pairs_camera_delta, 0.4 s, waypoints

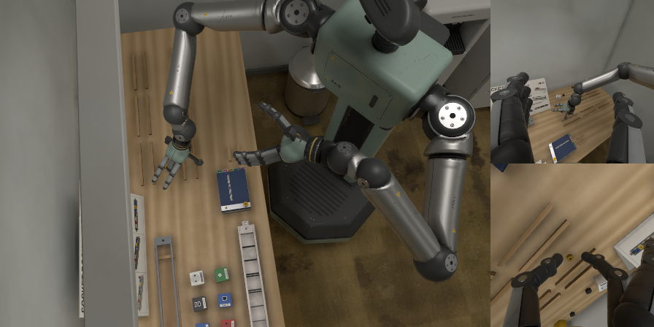R -247 3 1776, -23 48 85, -49 70 -52, 28, tips 0 -24 145, 23 102 129, 0 22 147, -23 103 129. L 20 -77 1232, -89 -27 36, 38 -89 27, 126, tips 0 76 145, 23 -74 147, 0 -74 147, -23 -74 147. Base. Camera 1758, -1 -33 -94

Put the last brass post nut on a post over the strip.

R: position x=-59 y=-14 z=+20 rotation rx=+7.7 ry=+8.0 rz=-9.7 grip=+1 thumb thumb_x=+0 thumb_y=-1 thumb_z=+0 index index_x=+0 index_y=+0 index_z=+0 middle middle_x=+0 middle_y=+0 middle_z=+0 ring ring_x=+0 ring_y=-1 ring_z=+0 | L: position x=-1 y=+1 z=+0 rotation rx=+0.0 ry=-0.1 rz=+0.0 | base forward=+0 left=+0 turn_left=+0.0
